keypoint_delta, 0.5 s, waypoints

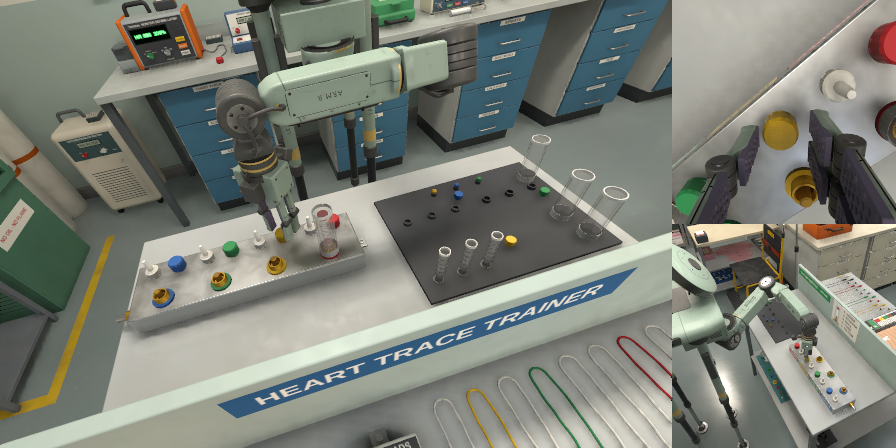R -163 430 430, 0 100 0, 91 0 -42, 39. Base. Camera 521, -8 71 70, 99 11 0

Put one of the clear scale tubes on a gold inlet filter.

R541396486506501493497501508 B500500500
